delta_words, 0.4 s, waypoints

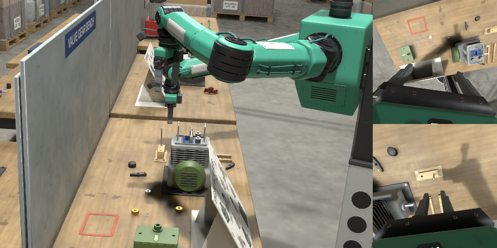R -24 770 2202, 0 100 0, 1 0 100, 29. L -34 469 1682, -1 100 1, 41 -1 91, 110. Base. Camera 933, 2 34 94, 100 -6 0

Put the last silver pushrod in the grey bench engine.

R left 33 down 23 away 3 tipaway 0 L right 0 tipaway 0
